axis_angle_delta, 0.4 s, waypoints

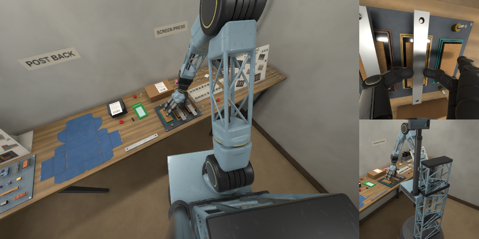R 577 132 45, -9 20 -98, -35 91 22, 21, tips 0 -25 157, 30 101 174, 0 19 161, -30 95 176. Base. Camera 8 194 805, 52 -7 -85, -14 -99 0

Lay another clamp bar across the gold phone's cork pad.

position: 0.1 -0.1 -1.2; gripper: 0.7; thumb: 0.0 0.2 -0.1; index: 0.0 0.0 0.0; middle: 0.0 -0.2 -0.1
base: 0.0 0.0 -0.1
